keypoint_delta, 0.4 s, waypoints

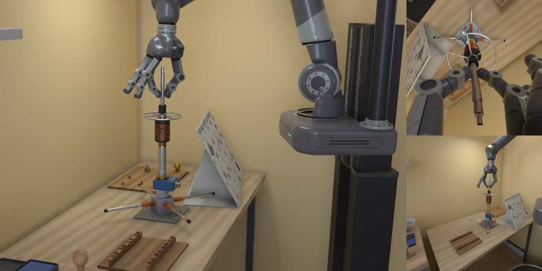R -121 248 1708, -6 100 -2, -87 -6 -48, 7, tips 0 -16 175, 30 94 177, 0 14 178, -30 106 172. Base. Camera 656, 0 22 98, 100 -2 0

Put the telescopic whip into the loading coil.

R501501494494500491503501526t500508497i500500500m500484493r500502499 B500500500
